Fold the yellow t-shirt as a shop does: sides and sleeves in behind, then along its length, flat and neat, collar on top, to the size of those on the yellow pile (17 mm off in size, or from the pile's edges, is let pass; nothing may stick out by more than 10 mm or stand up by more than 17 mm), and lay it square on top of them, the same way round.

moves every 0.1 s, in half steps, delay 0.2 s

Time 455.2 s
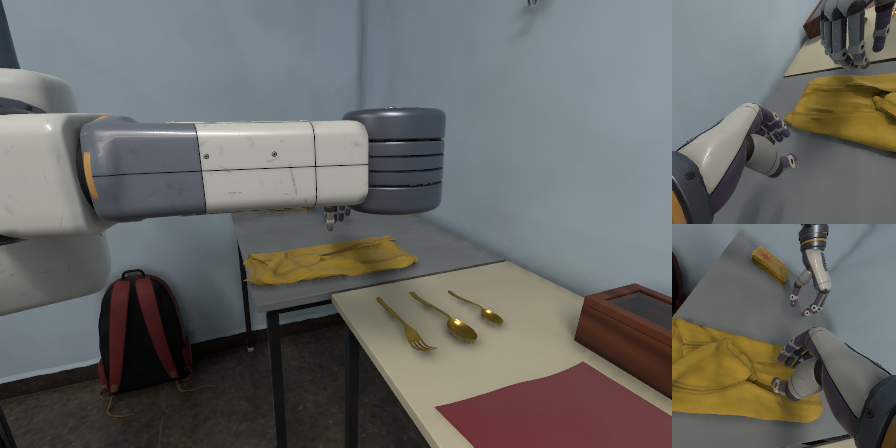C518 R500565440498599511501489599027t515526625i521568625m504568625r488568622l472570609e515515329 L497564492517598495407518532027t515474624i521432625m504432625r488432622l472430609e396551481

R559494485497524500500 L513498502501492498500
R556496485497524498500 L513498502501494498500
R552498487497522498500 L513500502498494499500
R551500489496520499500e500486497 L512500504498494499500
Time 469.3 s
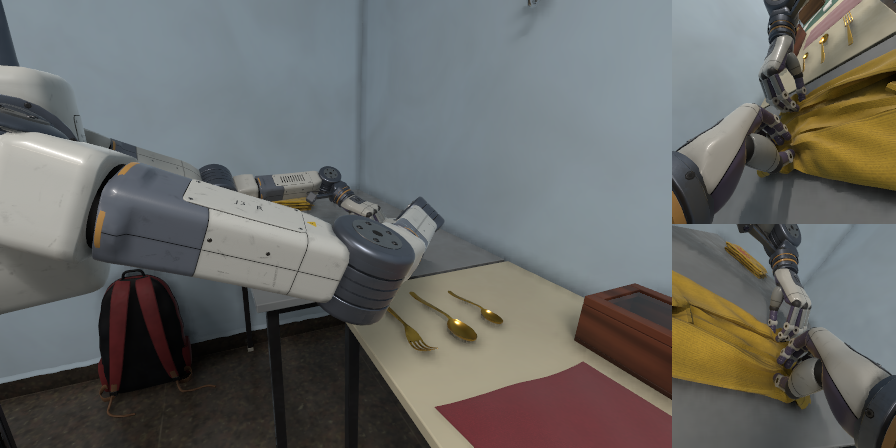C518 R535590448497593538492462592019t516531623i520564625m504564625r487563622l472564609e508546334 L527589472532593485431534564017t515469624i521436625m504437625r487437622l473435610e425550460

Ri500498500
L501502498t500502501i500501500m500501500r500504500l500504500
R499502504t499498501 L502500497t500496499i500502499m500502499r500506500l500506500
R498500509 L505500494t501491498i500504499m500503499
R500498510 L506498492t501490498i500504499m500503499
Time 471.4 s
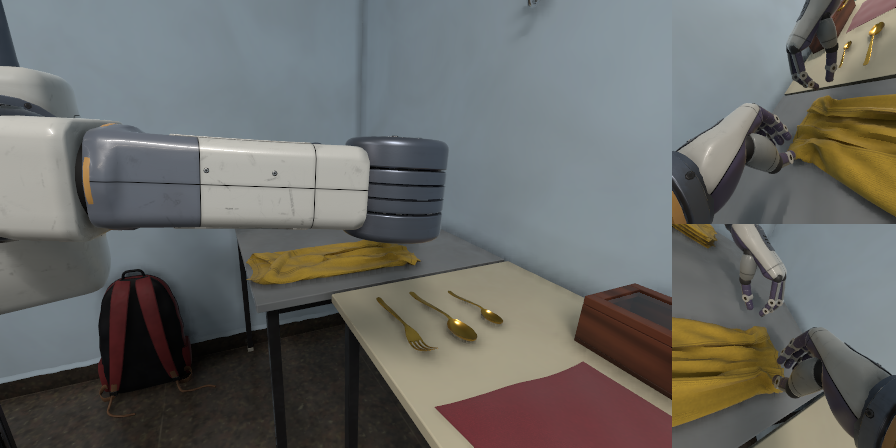C518 R536573442507597523536476590018t515530625i521562625m504563625r487563622l472565609e515522327 L523572479529595492411530535016t515469625i521438625m504438625r487437622l472435609e414553469

R503478472490526503500 L483478530499480504500
R503482472493524502500 L484480528498482503500
R503484472493522502500 L484484528498484503500
R501488476493518502500 L486488525499486504500
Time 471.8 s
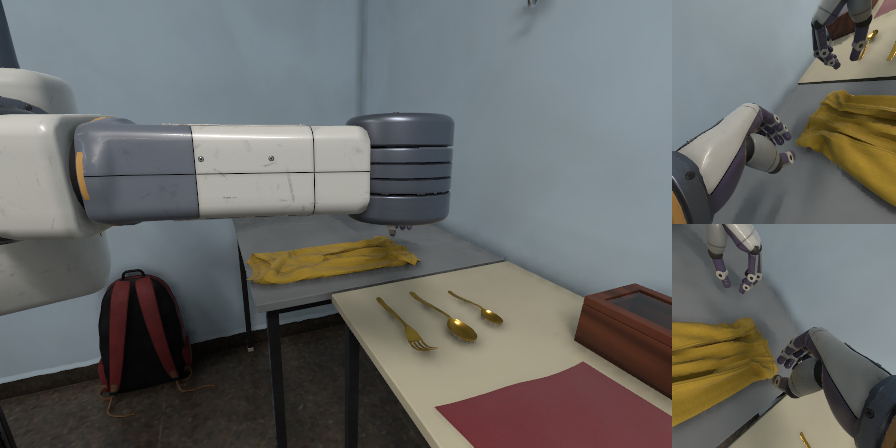C518 R537567435509598515556482581018t515530625i521562625m504563625r487563622l472565609e515516324 L519567486527596496406528518016t515469625i521438625m504438625r487437622l472435609e409552473

R502488481494516501500 L489490522500488503500
R501494488 L493492512
L498496503500498500500
L500500500
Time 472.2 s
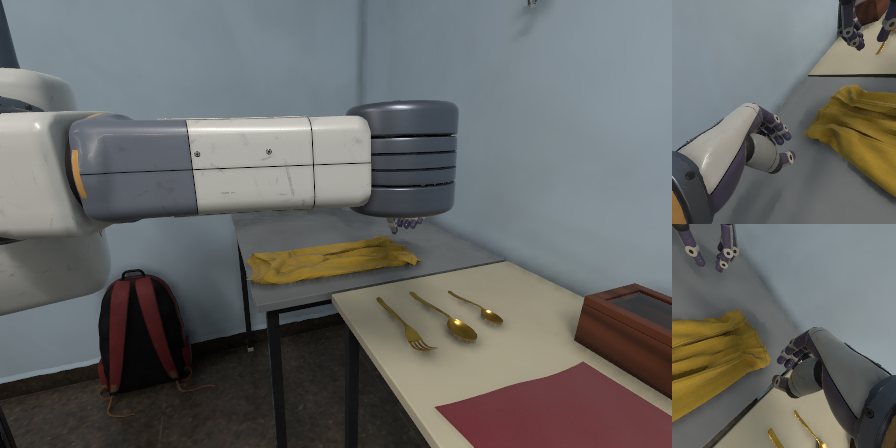C518 R537565430510599511565485575018t515530625i521562625m504563625r487563622l472565609e516514323 L516565490526597497404526511016t515469625i521438625m504438625r487437622l472435609e407551475

hold
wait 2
B500500496
B500500484
B500500473
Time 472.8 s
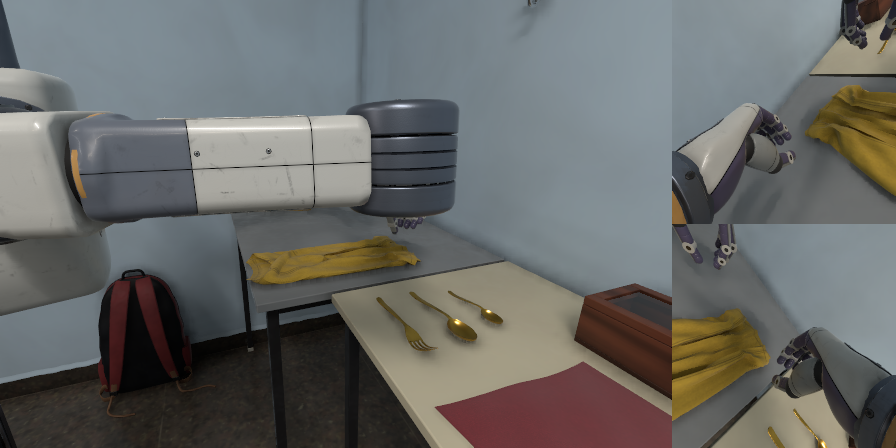C518 R537565430510599511565486575018t515530625i521562625m504563625r487563622l472565609e515514323 L516565490526597497404526510016t515469625i521438625m504438625r487437622l472435609e407551475

B500500473
B500500485
hold
hold
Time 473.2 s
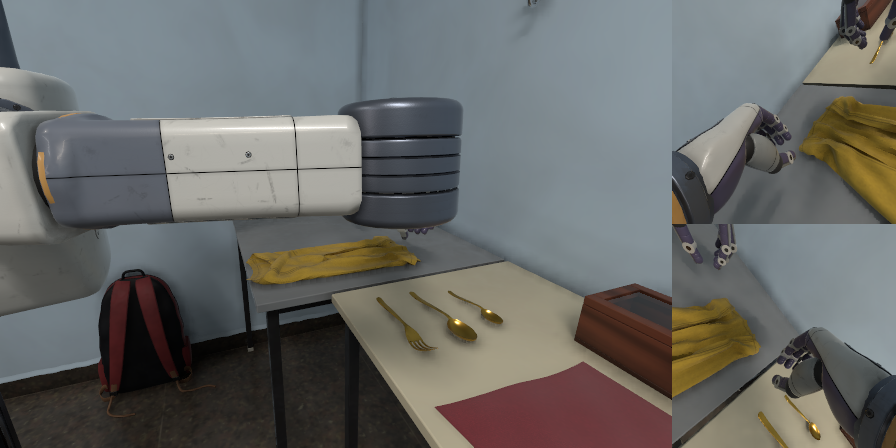C518 R542565420510599510569486571018t515530625i521562625m504563625r487563622l472565609e513515315 L525565481525597496405526517016t515469625i521438625m504438625r487437622l472435609e415551473

hold
hold
hold
hold
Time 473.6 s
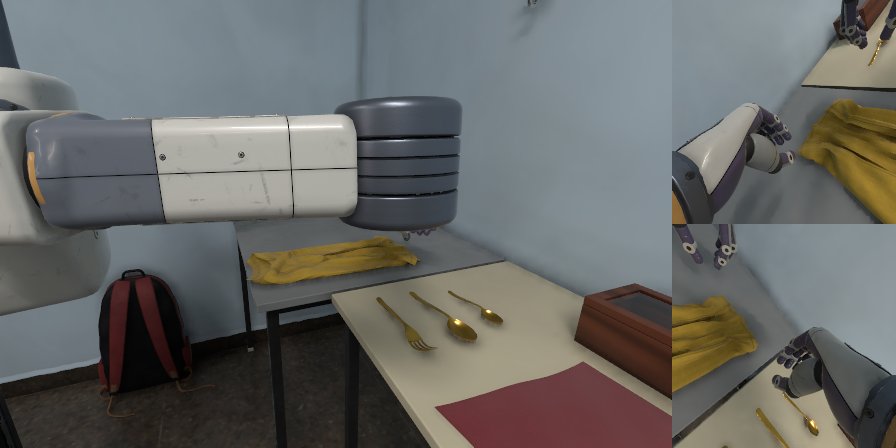C518 R542565420510599510570486570018t515530625i521562625m504563625r487563622l472565609e513515314 L525565481526597496405526517016t515469625i521438625m504438625r487437622l472435609e415551473

hold
R502506514498496499500t500496499i500505500m500505500r500505500l500505500 L504506501503504500500t500504500i500496500m500496500r500496500l500496500
R508510526498490499500t500495499i500506500r500506500l500506500 L511510498506508502500t500506500i500494500m500494500r500494500l500494500
R509514534496486499500t500496500 L516514499509510502500r500495500
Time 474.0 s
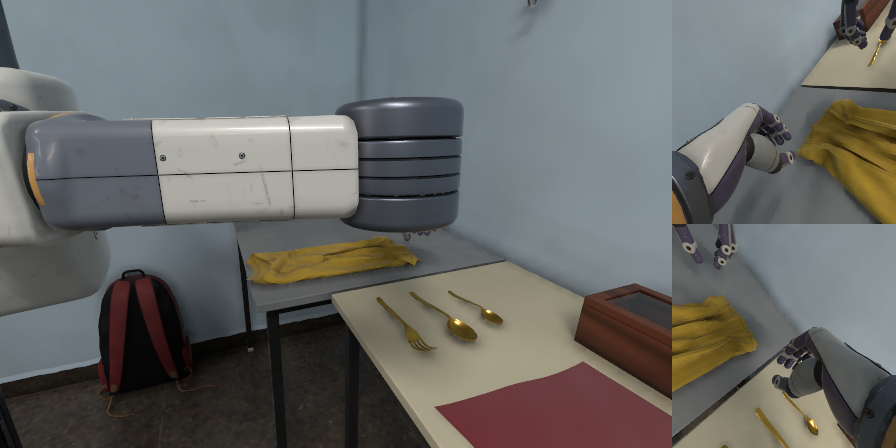C518 R542565420510599510569486571018t515530625i521563625m504563625r487563622l472565609e513515315 L525565481526597496405526517016t515469625i521438625m504438625r487437622l472435609e416551473

R511516538496484499500 L517516500509510502500
R507518543497482498500 L517518500509512502500
R510520543495482496500 L517520500510514503500
R510522543495480496500 L518522499512516501500
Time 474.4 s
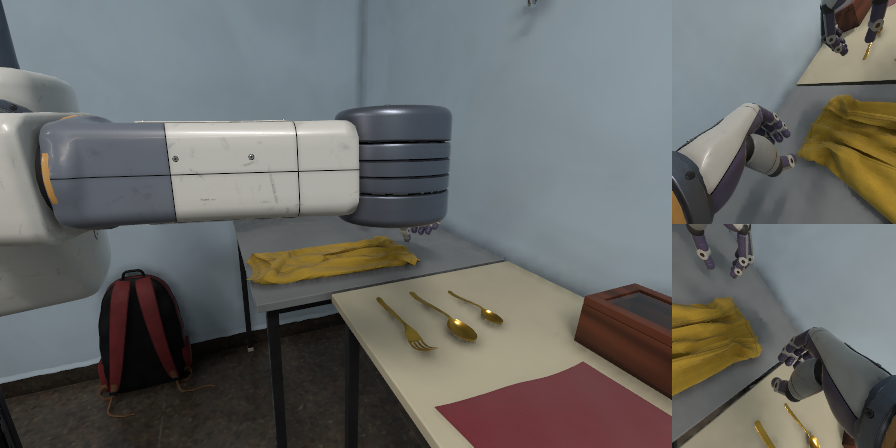C518 R544568427510599508561488578028t515526624i521568625m504568625r487569622l472571609e513516323 L529568481524597500406523526028t514475625i521432625m504432625r487431622l472429609e420549471

R510524543495480496500 L518524499512516501500
R510524540495480496500 L517524498513516502500
R508526539495478496500 L516524499513516502500
R508526536495478496500 L514526498513516502500
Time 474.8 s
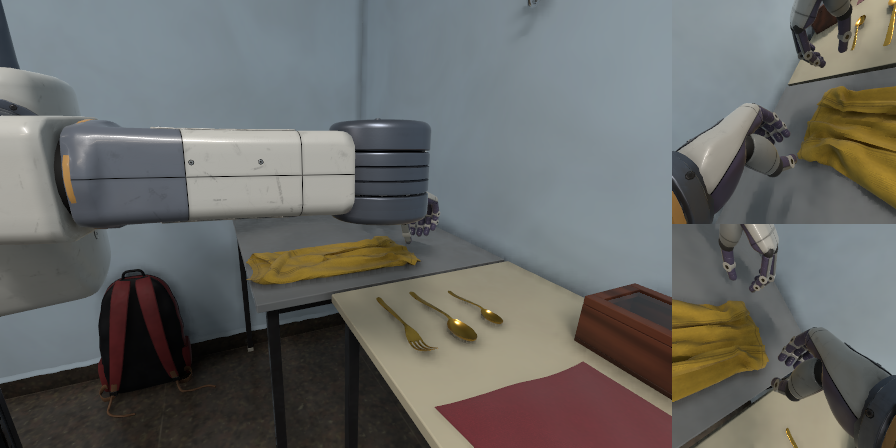C518 R546573436511599506549489587028t515526625i521568625m504568625r487569622l472571609e511520333 L533573481523597505410519538028t514475625i521432625m504432625r487431622l472429609e425547468

R509526532494478498500 L514526498513516502500
R507526528494478498500 L511526498513516502500
R505526524495478496500 L510526497513516502500
R503526520495480496500 L508524496512516501500
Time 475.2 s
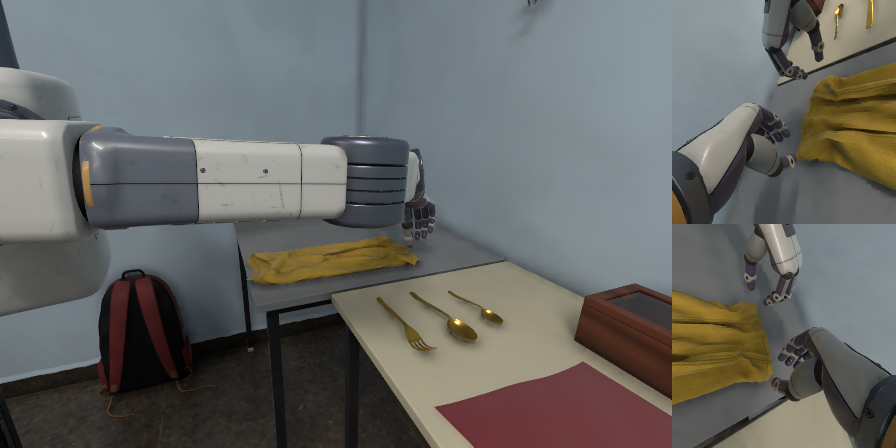C518 R548579444512599503534493594028t515526625i521568625m504568625r487569622l472571609e507524343 L536579481522597512415513551028t514475625i521432625m504432625r487431622l472429609e430544464

R504524515495480496500 L508524496512514501500
R503524512497484498500 L506522499509510502500
R503520510498490499500 L504520498506508502500
R502518507 L504516498
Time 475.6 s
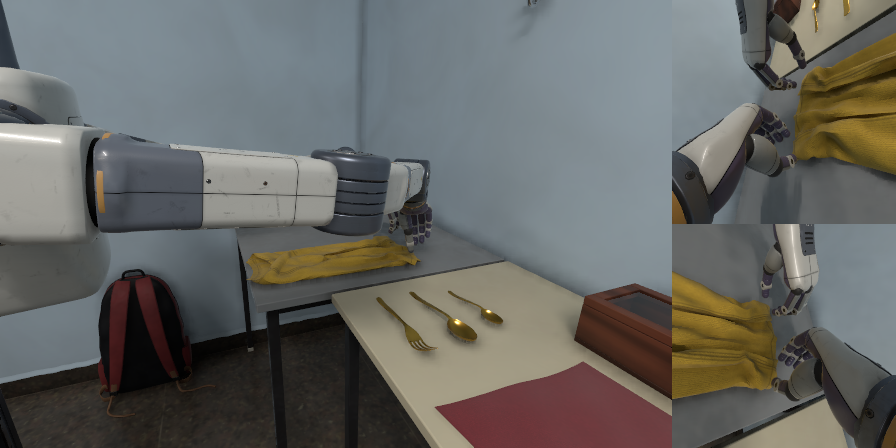C518 R549584448514599502519496598028t515526625i521568625m504568625r487569622l472571609e503529351 L537584481522596518421507561028t514475625i521432625m504432625r487431622l472429609e434542461

R501516506498498499500 L504514498
R500516503 L501516498
R499514502 L500516500
R500514500 L499514502
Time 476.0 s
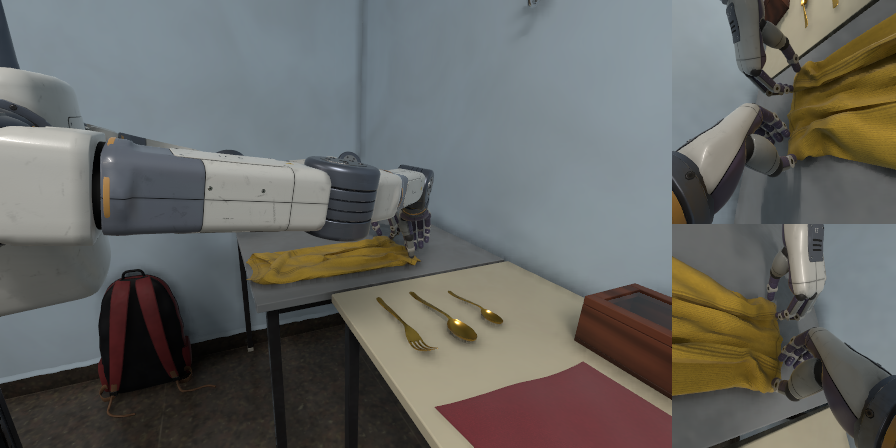C518 R549588449514599501516497599028t515526625i521568625m504568625r487569622l472571609e502531353 L538587481522596519422505563028t514475625i521432625m504432625r487431622l472429609e436541459

R500512500 L500510500
R500508500 L500508500
R500506500 L500506500
hold
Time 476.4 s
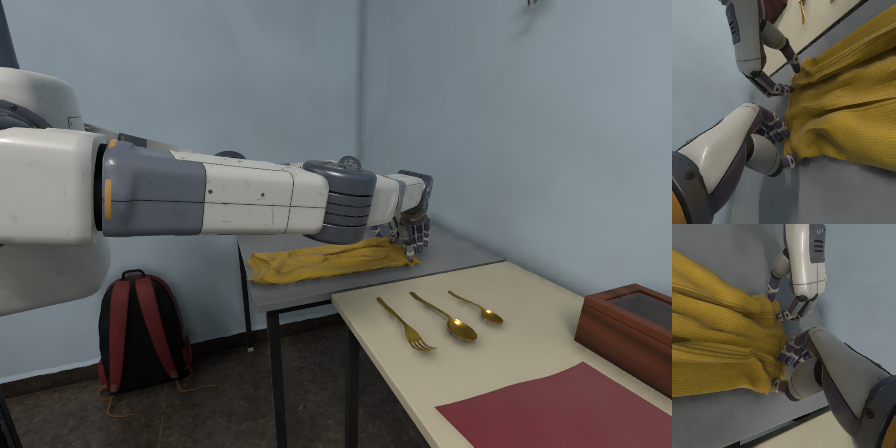C518 R549591449514599501515497599028t515526625i521568625m504568625r487569622l472571609e501532354 L538590481522596519422505563028t514475625i521432625m504432625r487431622l472429609e436542458

Lt501500499
hold
Rt501499499
hold
Rt501506500i500496500m500496500r500494500l500495500 Lt500497500i500505500m500505500r500505500l500505500
Rt500503500
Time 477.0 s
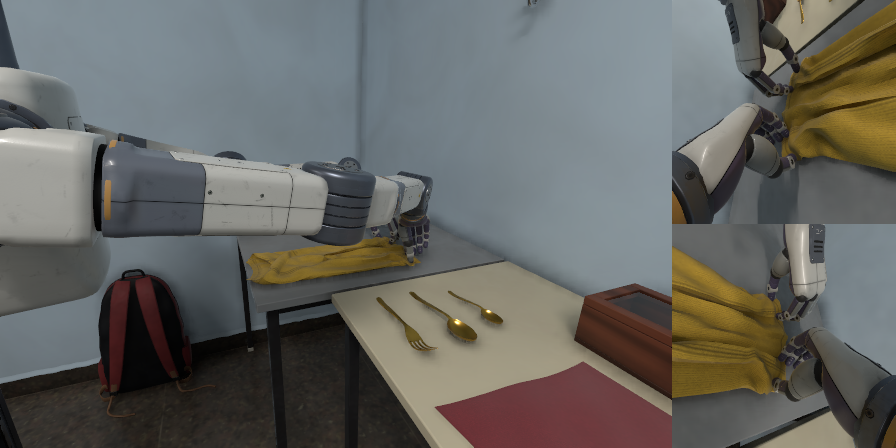C518 R549591449514599501515497599028t515525624i521568625m504568625r487569622l472571609e501532354 L538591481522596519422505563028t515475624i521432625m504432625r487431622l472429609e436542458

Rm500496500r500494500l500495500 Lm500505500r500505500l500505500
Rt500504500i500496500m500496500r500494500l500495500 Lt500497501i500505500m500505500r500505500l500506500
Rt500503500i500496500m500496500r500494500l500495500 Li500505500m500505500r500505500l500506500
Rm500496500r500494500l500495500 Lt500496500i500505500m500505500r500505500l500506500
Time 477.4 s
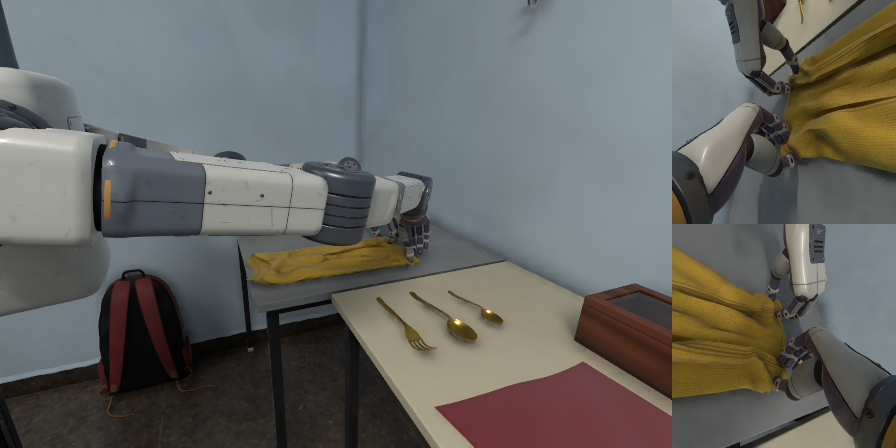C518 R549591449514599501515497599020t515529624i521564625m504564625r487562622l472565609e501532354 L538591481522596519422505563019t515472624i521437625m504438625r487437622l472435609e436542458

Rt501504500i500496500m500495500r500494499l501495500 Lt500494500i500505500m500506500r500505500l500506500
Ri500496500m500495500r500494499l501495500 Lt500494500i500505500m500505500r500505500l500506500
Rt501504500i500496500m500495500r500494500l500495500 Lt500495500i500506500m500506500r500505500l500506500
Rt500504500i500495500m500495500r500495500l500495500 Lt500494500i500506500m500506500r500505500l501506500
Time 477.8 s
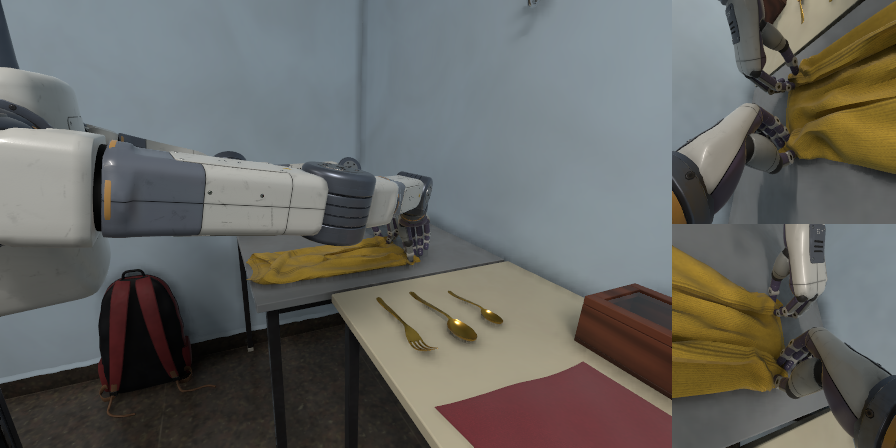C518 R549591449514599501515497599011t515533624i521560625m504558625r487554621l473558609e501532354 L538591481522596519422505563008t515467625i521443626m504444626r487443622l472443610e436542458

Rt500505500i500495500m500495500r500495500l500495500 Lt500493499i500507499m500506499r500505500l501506500
Rt500505500i500495500m500495500r500496500l500495500 Lt500492499i500508498m500507499r500505500
Rt500506500i500494500m500494500l500495500 Lm500505499r500505500
Rt500507499i500493499m500494499 Lt501487496i499508497m501504498
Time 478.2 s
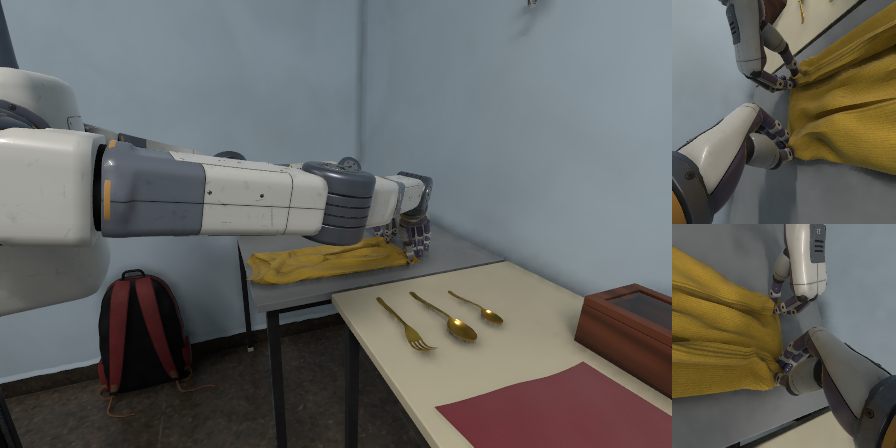C518 R549591449514599501515497599004t515535625i521556626m504553626r487548622l472552609e501532354 L538590481522596519422505563002t515465625i521447626m504449626r487449622l473450610e436542458

Rt501508499i500492498m500494499 Lt503475491i498514495m501507496
Rt501512497i500492498m500495498 Lt504465484i498520491m501510494
Rt503524491i499487495m501493496
Rt504534485i498481492m501489494
